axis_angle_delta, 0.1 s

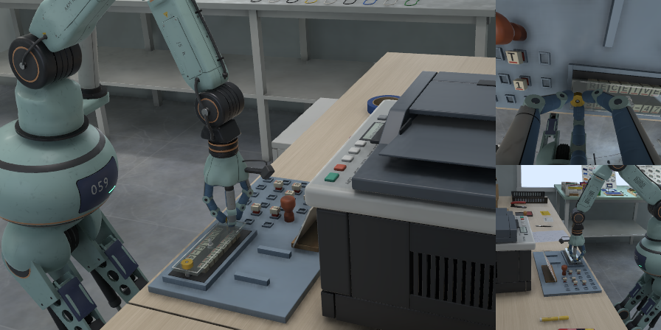R 426 -49 60, -2 0 -100, -42 -91 1, 15, tips 0 -17 146, 13 8 145, -13 8 146. Base. Camera 1126 -1231 811, -44 80 -42, 89 44 -9

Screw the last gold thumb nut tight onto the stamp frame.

position: 0.0 0.0 0.1; rotation: -0.02 0.00 -1.00 28.0; gripper: 0.0; thumb: 0.0 1.7 -0.9; index: -1.8 -1.2 -1.2; middle: 2.0 -1.7 -1.4
base: 0.0 0.0 0.0
